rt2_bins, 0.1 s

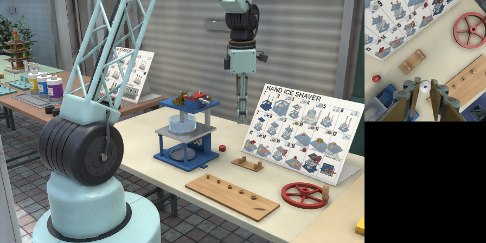R 62 -664 228, -1 -1 -100, -64 77 0, 23. Base. Camera -679 415 686, 65 -68 -35, -73 -68 -3

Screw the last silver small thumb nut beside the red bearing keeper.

0 142 131 143 128 128 157 255 128 128 128
